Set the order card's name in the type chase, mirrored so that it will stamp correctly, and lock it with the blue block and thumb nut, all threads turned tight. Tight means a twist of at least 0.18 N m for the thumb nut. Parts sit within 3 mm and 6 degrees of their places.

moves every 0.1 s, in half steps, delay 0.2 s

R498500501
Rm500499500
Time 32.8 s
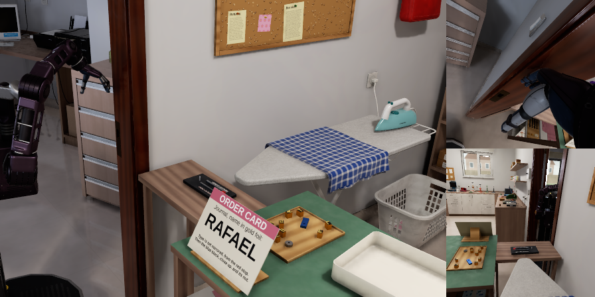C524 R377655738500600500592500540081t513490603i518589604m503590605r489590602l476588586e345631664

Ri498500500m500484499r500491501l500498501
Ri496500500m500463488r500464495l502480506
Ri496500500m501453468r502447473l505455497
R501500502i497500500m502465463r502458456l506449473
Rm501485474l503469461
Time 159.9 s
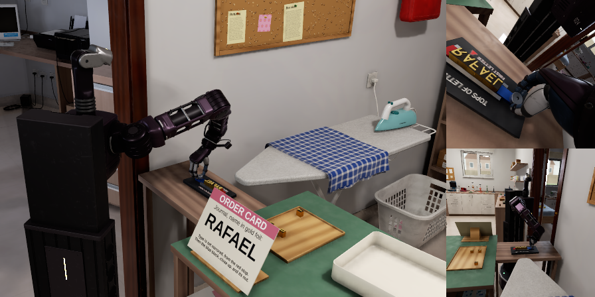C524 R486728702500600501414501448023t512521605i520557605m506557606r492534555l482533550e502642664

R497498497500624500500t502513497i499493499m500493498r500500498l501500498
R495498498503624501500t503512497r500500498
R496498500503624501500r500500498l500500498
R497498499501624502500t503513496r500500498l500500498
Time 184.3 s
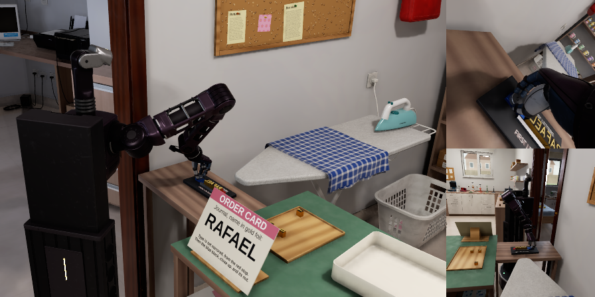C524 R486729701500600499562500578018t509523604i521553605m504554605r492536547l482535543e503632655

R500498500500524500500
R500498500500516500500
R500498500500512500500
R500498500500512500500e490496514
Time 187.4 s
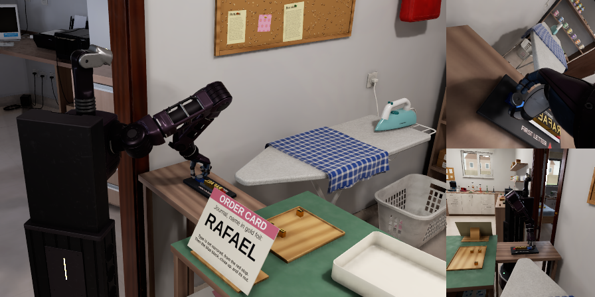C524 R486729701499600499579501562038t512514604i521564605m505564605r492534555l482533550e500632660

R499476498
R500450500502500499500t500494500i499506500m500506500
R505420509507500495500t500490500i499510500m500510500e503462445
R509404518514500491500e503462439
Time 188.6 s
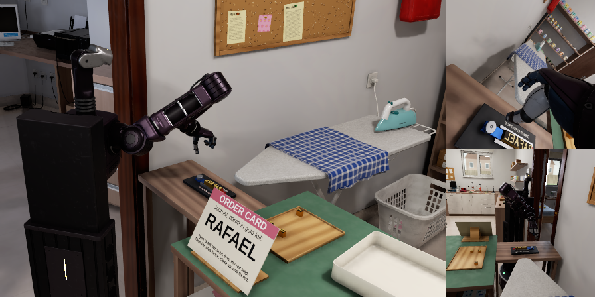C524 R490701707509599513578485561057t512504604i520574605m505574605r492534555l482533550e499619644

hold
hold
hold
hold
hold
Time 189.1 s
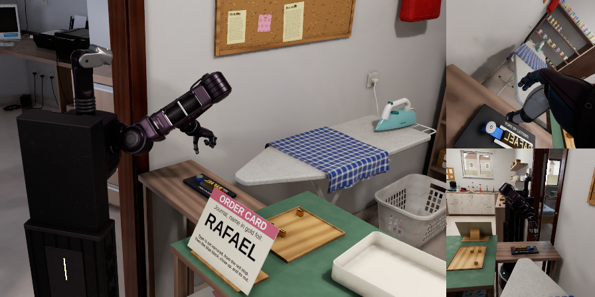C524 R490701707509599513578485561057t512504604i520574605m505574605r492534555l482533550e499619644

hold
hold
hold
hold
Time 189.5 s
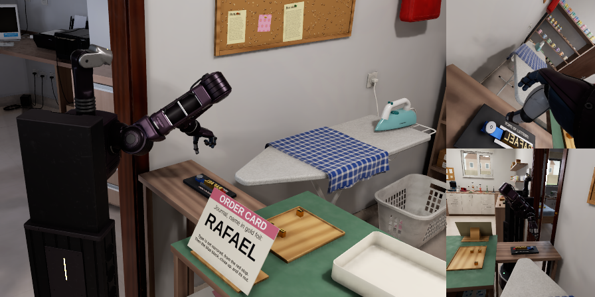C524 R490701707509599513578485561057t512504604i520574605m505574605r492534555l482533550e499619644

hold
hold
hold
hold
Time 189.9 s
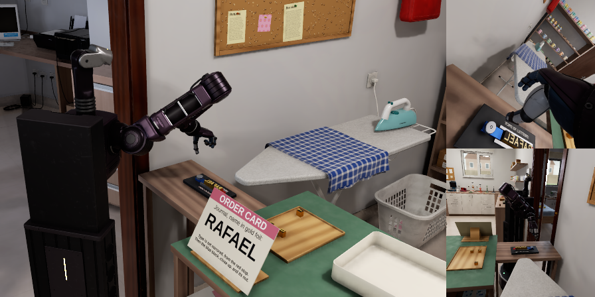C524 R490701707509599513578485561057t512504604i520574605m505574605r492534555l482533550e499619644

done
